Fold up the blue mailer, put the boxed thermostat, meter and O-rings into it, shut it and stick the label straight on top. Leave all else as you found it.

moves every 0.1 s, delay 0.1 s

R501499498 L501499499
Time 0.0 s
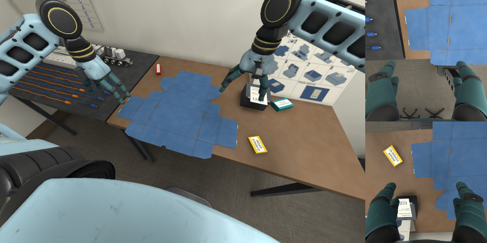C555 R552573335500600500406500533112t519434631i519566631m481566631r481434631e593530271 L431579334500600500594500467112t519566631i519434631m481434631r481566631e383550281 E520555

E490498
E467494
R500500499 E440489
E425487
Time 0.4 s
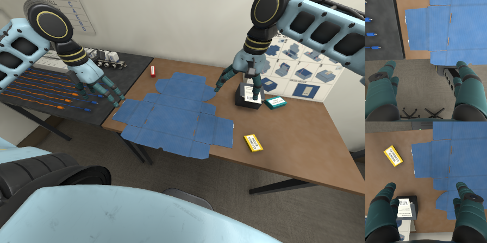C554 R544573338500600500403500526112t519434631i519566631m481566631r481434631e590530278 L424579329500600500597500474112t519566631i519434631m481434631r481566631e380551272 E516554

E432488
hold
hold
hold
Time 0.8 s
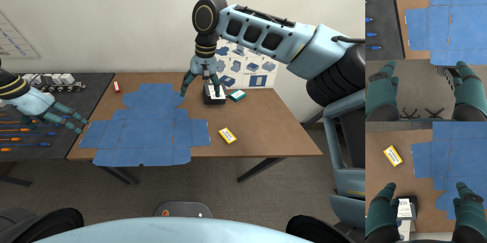C551 R514574345500600500400500500112t519434631i519566631m481566631r481434631e575531299 L401580305500600500600500500112t519566631i519434631m481434631r481566631e374551239 E501552

hold
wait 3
R501498499 L501498498
R501493499e499494500 L501493498e500494500
R501486499e500487500 L501486499e500486500
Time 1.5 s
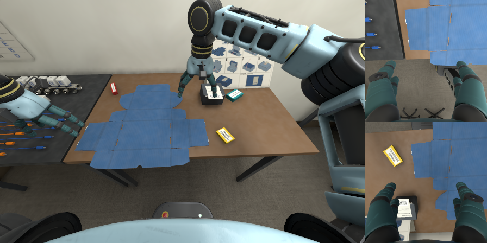C551 R513574345500600500400500499112t519434631i519566631m481566631r481434631e574531300 L400580303500600500600500501112t519566631i519434631m481434631r481566631e374552237 E500552

R502481498e500482500 L501481499e500480501
R502483498e500484500 L501483499e500482501
Re499489500
hold
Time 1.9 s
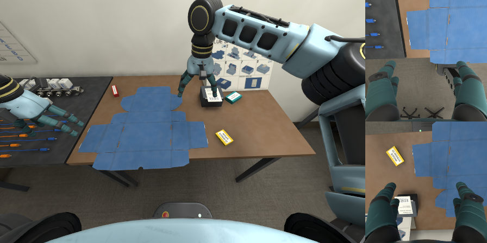C551 R513574345500600500400500498112t519434631i519566631m481566631r481434631e574530300 L400579303500600500600500501112t519566631i519434631m481434631r481566631e374551237 E500552

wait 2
R501499499
hold
R501498499t500507500i500493500m500493500r500507500 L501497499t500493500i500507500m500507500r500493500
R501491499t500512500i500488500m500488500r500512500 L501491499t500488500i500512500m500512500r500488500
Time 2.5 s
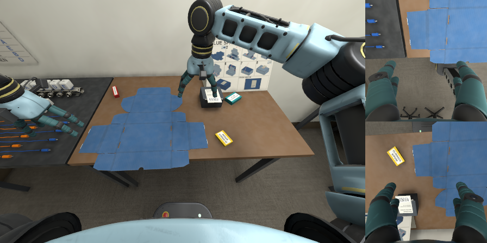C551 R513574345500600500400500499112t519434631i519566631m481566631r481434631e574531300 L400580303500600500600500501112t519566631i519434631m481434631r481566631e374551237 E500552

R501484499t500511500i500489500m500489500r500511500 L501484499t500489500i500512500m500512500r500488500
R501480498t500511499i500489499m500489499r500511499 L501479498t500489500i500511500m500511500r500489500
R501481498t500511500i500489500m500489500r500511500 L501479498t500489500i500511500m500511500r500489500
R501487499t500511500i500489500m500489500r500511500 L501486499t500489500i500511500m500511500r500489500
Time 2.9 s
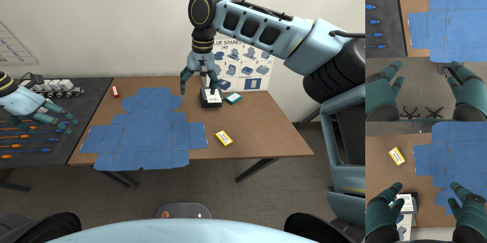C551 R513570345500600500400500499089t519448631i519553631m481553631r481447631e573529299 L400575303500600500600500501089t519552631i519447631m481447631r481553631e374550238 E500552

R501493499t500512500i500488500m500488500r500512500 Lt500489500i500511500m500511500r500489500
Rt500512500i500489500m500489500r500511500 Lt500489500i500511500m500511500r500489500
Rt500512500i500489500m500489500r500511500 Lt500489500i500511500m500511500r500489500
Rt500512500i500488500m500488500r500512500 Lt500488500i500511500m500511500r500489500
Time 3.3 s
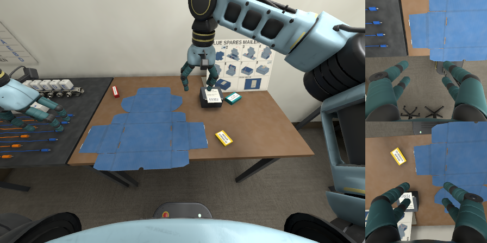C551 R513567345500600500400500498060t519463631i519540631m481540631r481460631e573528299 L400572303500600500600500501062t519538631i519460631m481460631r481540631e374549239 E500552

Rt500512500i500488500m500488500r500512500 Lt500488500i500512500m500512500r500488500
Rt500512500i500488500m500488500r500512500 Lt500487500i500512500m500512500r500488500
R502499498t500512500i500487500m500487500r500513500 L502499498t500487499i500513499m500513499r500487499
Rt500506500i500488500m500488500r500512500 Lt500494499i500513499m500513499r500487499
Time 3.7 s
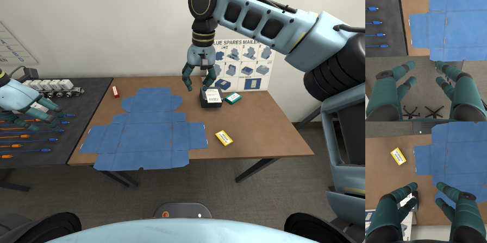C551 R513567345500600500400500498032t519478631i519526632m481526632r481474632e573528299 L400572303500600500600500501034t519523632i519473632m481473632r481527632e374549239 E500552

R502499498t500504500i500494500m500494500r500506500 L502498498t500495500i500506500m500506500r500494500
Rt500503499i500497499m500497499r500503499 Li500505500m500505500r500495500
Rt500506498i500492497m500492497r500508497 Lt500496499i500505498m500505498r500495498
Rt500501500i500498500m500498500r500502500 Lt500490496i500516494m500516494r500484494
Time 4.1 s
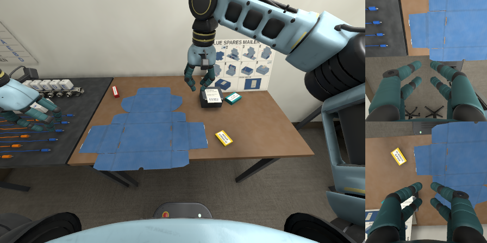C551 R513567345500600500400500498014t519486631i519516631m481516631r481484631e573528299 L401572303500600500600500501015t519514631i519484631m481484631r481516631e374549239 E500552

Rt500499501 Lt500501500i500501500m500501500r500499500
L501500499
L500501502503499501500t500505502
Rt500499500 L497502506507497501500
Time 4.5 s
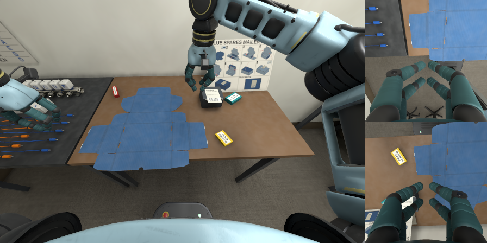C551 R513567345500600500400500499011t519487631i519514631m481514631r481486631e573528299 L401572303500600500600500501007t519512630i519489630m481489630r481511630e374549239 E500552

L495503513511495501500
L491504519516493502500
Re499499500 L489505526522492502500e500517490
L488503533528492503500e500522487
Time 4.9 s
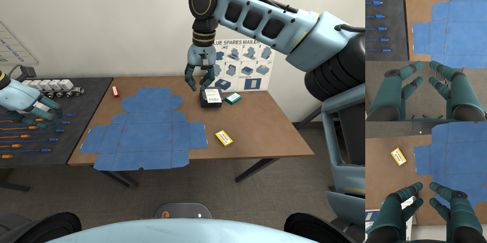C551 R513567345500600500400500498012t519486631i519514631m481514631r481486631e573528299 L399573306499600508600501505011t519514631i519487631m481487631r481513631e374551237 E500552

L490498540533493503500e501528488
L493492545538494503500e503534490
L500482550543496502500e506540496
L510469553549500502500e509546500
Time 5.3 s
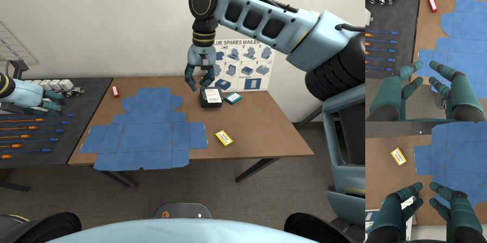C551 R513567345500600500400500498012t519486631i519514631m481514631r481486631e573528299 L394573322492589545599500516011t519514631i519486631m481486631r481514631e374559233 E500552

L525453553554504502500e513550508
L541439549558510502500e518553515
L548447546556514502500e522555516
L545478543547517503500e526554510
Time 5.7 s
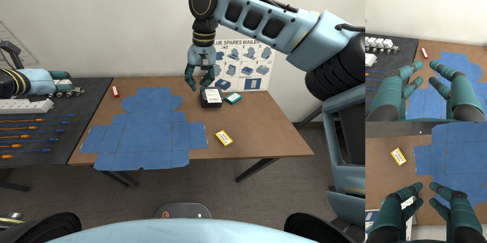C551 R513567345500600500400500498012t519486631i519514631m481514631r481486631e573528299 L400559342492548587599494512011t519514631i519486631m481486631r481514631e377574235 E500552

L541511538539518505500e530553502
L542526530536517509500e533550498
L547509525541515519500e532541510
L555480521547513530500e528529529
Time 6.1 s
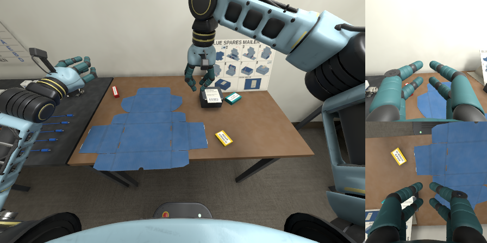C551 R513567345500600500400500499012t519486631i519514631m481514631r481486631e573528299 L414556357509500600600500491011t519514631i519486631m481486631r481514631e386592238 E500552

L571462517551513541500
L590464509550515548500e523506554
L607479500548518553500e522497556
L618501492543522558500e521490556
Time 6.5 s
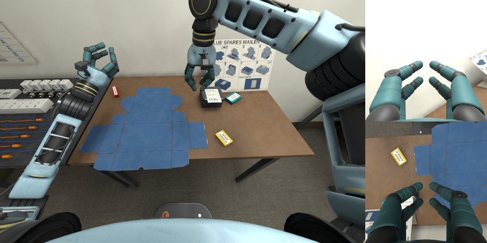C551 R513567345500600500400500498012t519486631i519514631m481514631r481486631e573527299 L437546364534456583587549490012t519514631i519486631m481486631r481514631e396600251 E500552

L619525487539524562500e521483555
L610547485534525565500e520477553
L593565487530524567500e519472550
L569577492525522567500e517469546
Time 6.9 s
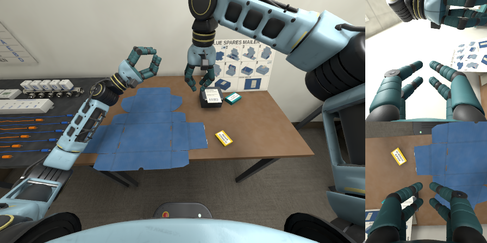C551 R513567344500600500400500499012t519486631i519514631m481514631r481486631e573528299 L478551361582467546532594510012t519514631i519486631m481486631r481514631e403596270 E500552

L543581498521519567500e517466542
L520576503517516564500e517465537
L501565507513512561500e517465533
L488550509509509555500e517467528
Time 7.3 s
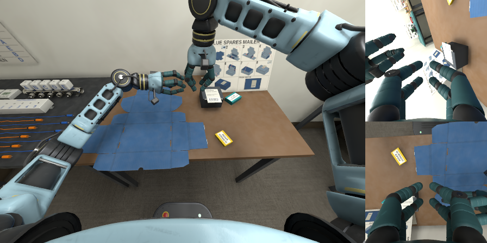C551 R513567344500600500400500499012t519486631i519514631m481514631r481486631e573527299 L498580359593530523464586537012t519514631i519486631m481486631r481514631e409586283 E500552

L478535511507505549500e516468524
L475523512506502542500e514472519
L475513512505500534500e512476515
L479507509504499526500e510482511
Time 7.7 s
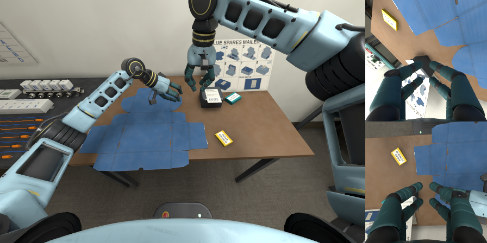C551 R513567344500600500400500499012t519486631i519514631m481514631r481486631e573527299 L491596363562576521426547548012t519514631i519486631m481486631r481514631e413576292 E500552

L484502506503498518500e507488507
L492500502
hold
hold
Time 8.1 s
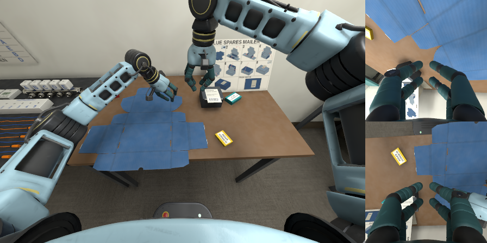C551 R513567344500600500400500498012t519486631i519514631m481514631r481486631e573527298 L484598366541588525416525548012t519514631i519486631m481486631r481514631e415571295 E500552

hold
R501500499
R501503501501500500500
R502508504503500500500
R502514507505500500500e504513504
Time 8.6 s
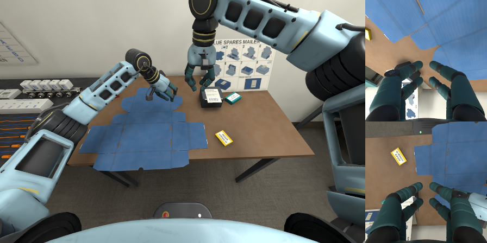C551 R513567344500600500400500498012t519486631i519514631m481514631r481486631e573528299 L484598366540588525416525548012t519514631i519486631m481486631r481514631e416571295 E500552

R503520511507499501500e507519505
R503526515510499501500e510525505
R504530519513499502500e512529505
R504533521515498502500e513532504
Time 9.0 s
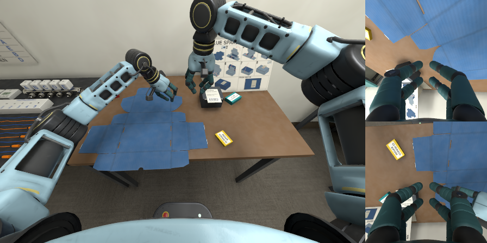C551 R514572348500600506400500498012t519486631i519514631m481514631r481486631e575533300 L484598366540588525416525548012t519514631i519486631m481486631r481514631e416571295 E500552

R504535523518498503500e516537502
R504536524521497504500e519541499
R504534524524497505500e521546496 Le502500501
R504530524527496506500e522549492
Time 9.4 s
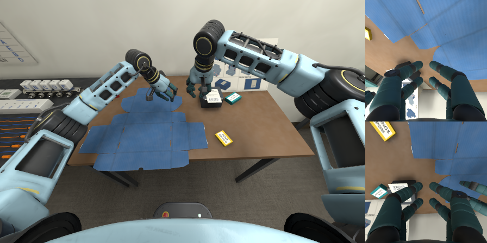C551 R515584356497597524400498496012t519486631i519514631m481514631r481486631e581545301 L484598366540588525416525548012t519514631i519486631m481486631r481514631e416571295 E500552

R505524522530496507500e524551487 L500499499
R505517518533495508500e526552481
R507507513536494507500e527553475
R511494507539493504500e526550470
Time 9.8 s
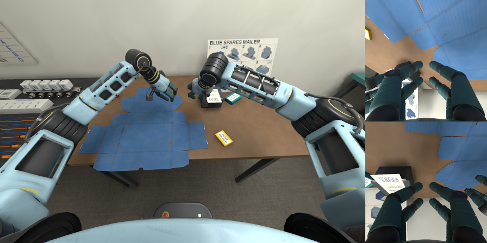C551 R516595367486581557401492488012t519486631i519514631m481514631r481486631e589562297 L484598366540588525416525548012t519514631i519486631m481486631r481514631e416571295 E500552

R519476502542494497500e525545466
R530456498546496486500e523537466
R541435493549502476500e520529468
R550418486551509471500e519523469
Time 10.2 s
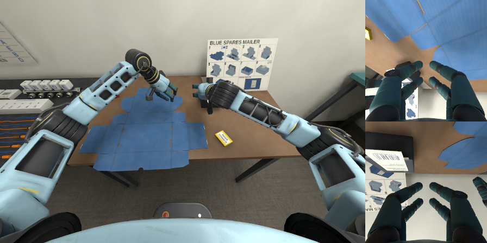C551 R522588370481546587403502478012t519486631i519514631m481514631r481486631e598578286 L484598366540588525416525548012t519514631i519486631m481486631r481514631e415571295 E500552

R551402477555512478500e522514468
R535397471556501497500e527501468
R509412470548482513500e529489471
R486440471532464519500e528481475
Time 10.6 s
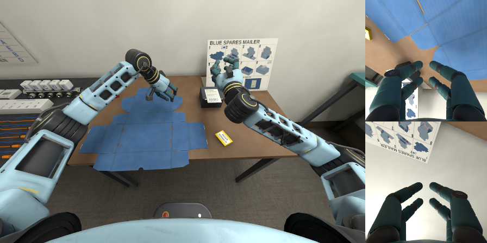C551 R538555364494488599405532498012t519486631i519514631m481514631r481486631e607583275 L484598366540588525416525548012t519514631i519486631m481486631r481514631e416571295 E500552

R473468471515454516500e526477476
R470492471500451510500e524475476
R472512471487453503500e522474476
R479531472476458497500e521472475
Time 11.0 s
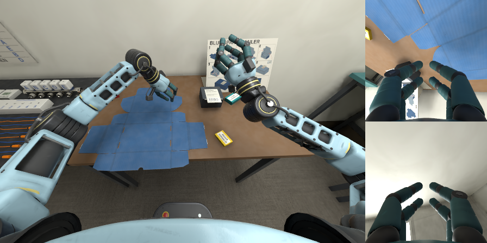C551 R531539354457459580410516460012t519486631i519514631m481514631r481486631e617575267 L484598366540588525416525548012t519514631i519486631m481486631r481514631e416571295 E500552

R489545475466466492500e518474475
R502556479459475488500e515475475
R515562481454484486500e512477476
R529566484451495484500e511476476
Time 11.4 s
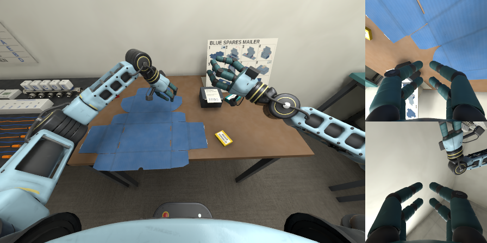C551 R525553345423487563437499423012t519486631i519514631m481514631r481486631e623566258 L484598366540588525416525548012t519514631i519486631m481486631r481514631e415571295 E500552

R542566486451505483500e509477477
R552561487453513483500
R560554487457520483500
R565546486461525483500
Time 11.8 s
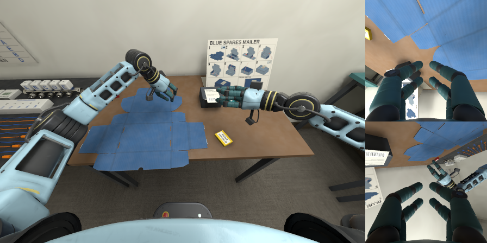C551 R538577340426537556433468432012t519486631i519514631m481514631r481486631e627557249 L484598366540588525416525548012t519514631i519486631m481486631r481514631e415571295 E500552

R566538486466529484500
R564529485471530486500
R560521485476530487500
R555515485480528489500
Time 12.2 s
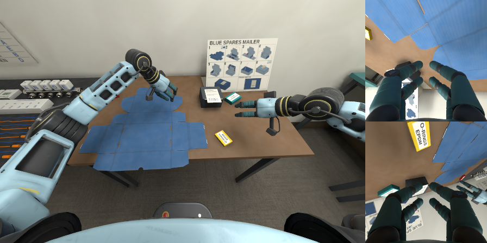C551 R561593336453571552412462473012t519486631i519514631m481514631r481486631e628550242 L484598366540588525416525548012t519514631i519486631m481486631r481514631e415571295 E500552

R547510487485525490500
R538506489489521492500
R529503491492516493500
R519501493495511495500
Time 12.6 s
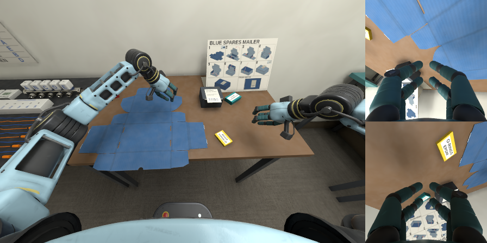C551 R579598331478585547405471507012t519486631i519514631m481514631r481486631e628547238 L484598366540588525416525548012t519514631i519486631m481486631r481514631e415571295 E500552

hold
R503500497
hold
hold
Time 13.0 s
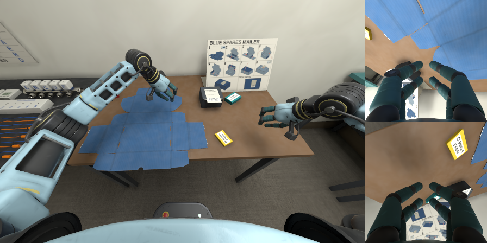C551 R584598330486588545405476518012t519486631i519514631m481514631r481486631e628546237 L484598366540588525416525548012t519514631i519486631m481486631r481514631e415571295 E500552

hold
hold
hold
R497499499
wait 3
R499499499
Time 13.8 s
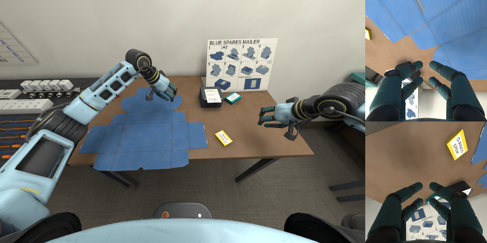C551 R584598330486588545405476518012t519486631i519514631m481514631r481486631e628546237 L484598366540588525416525548012t519514631i519486631m481486631r481514631e415571295 E500552

B501502505
B503508517
B505515533
B507522547
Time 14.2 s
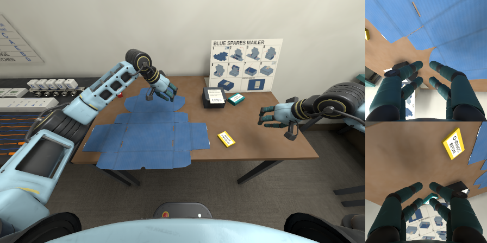C551 R583599330486588545405475518012t519486631i519514631m481514631r481486631e627546236 L483598366540588525416524548012t519514631i519486631m481486631r481514631e416571296 E500552

B508527558
B509530565
B510531568
B509530565
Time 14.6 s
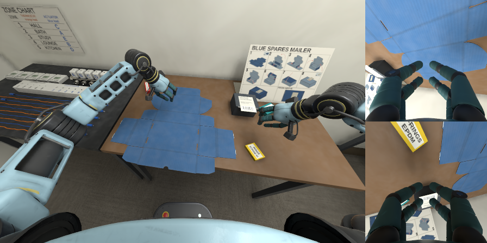C551 R584598330486588545405476518012t519486631i519514631m481514631r481486631e630546233 L484598366540588525416525548012t519514631i519486631m481486631r481514631e419571296 E500552

B508527558
B507522548
B505515534
B502508518
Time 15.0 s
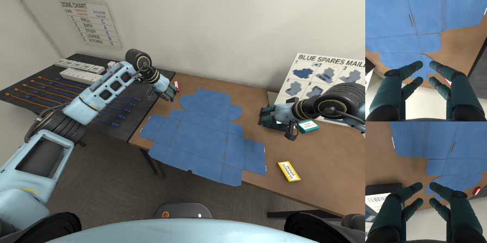C551 R584598329486588545405476518012t519486631i519514631m481514631r481486631e630546235 L484598366540588525416525548012t519514631i519486631m481486631r481514631e418571295 E500552

hold
hold
hold
hold
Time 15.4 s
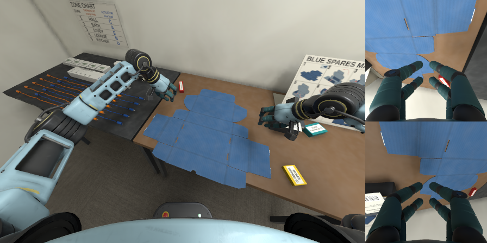C551 R584598330486588545405476518012t519486631i519514631m481514631r481486631e628546238 L484598366540588525416525548012t519514631i519486631m481486631r481514631e415571295 E500552

hold
hold
hold
R499503499 L500503499
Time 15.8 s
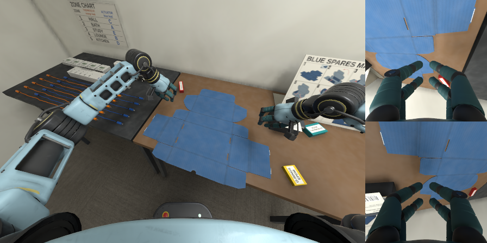C551 R584598330486588545405476518012t519486631i519514631m481514631r481486631e628546237 L484598366540588525416525548012t519514631i519486631m481486631r481514631e416571295 E500552

R497520503 L499520502
R494539508 L498540504
R493553509 L498555505
R492557507 L498557503
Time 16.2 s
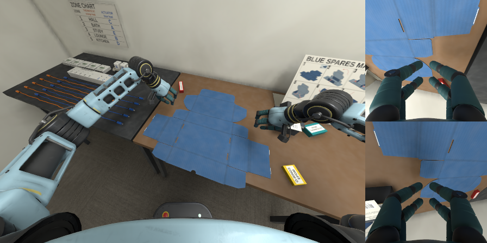C551 R583607332486588545405476518012t519486631i519514631m481514631r481486631e628548240 L484607368540588525416525548012t519514631i519486631m481486631r481514631e416573295 E500552

R494548502501499500500 L498548500
R496536498 L497535497
R498523496 L498523496
R499516496 L498516497
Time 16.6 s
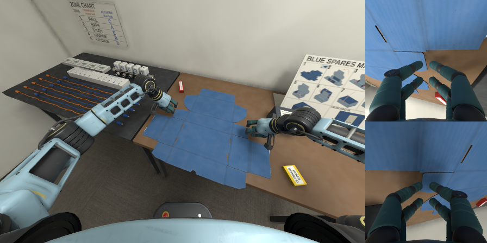C551 R581623333485588545405475517012t519486631i519514631m481514631r481486631e628555244 L483623368540588525416525548012t519514631i519486631m481486631r481514631e417580292 E500552

R499509498 L499509498
hold
hold
hold
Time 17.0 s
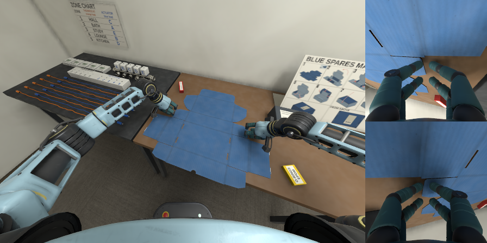C551 R581626333486588545404476517011t518487631i519514631m481514631r481486631e628556245 L483626368540588526416524548010t518513630i519486631m481486631r481514631e417581292 E500552

Lt501502501 B497503501
B488513502
Rt501498501 Lt501503502 B478524504
Rt502496502 Lt501506502 B472531505
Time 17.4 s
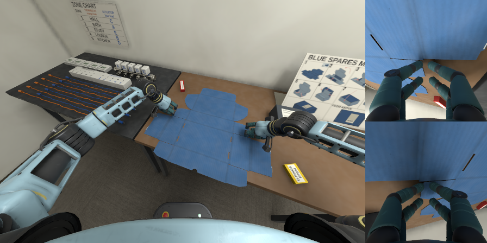C551 R581626332485588545404476517009t518489630i519514631m481514631r481486631e626556244 L483626367540588525416524548008t518510629i519486631m481486631r481514631e415581290 E500552

Rt502495503 Lt501507503 B472531505
Rt501495502 Lt501507502 B478524504
L502503501500500501500t501507502 B489512502
Lt501506502
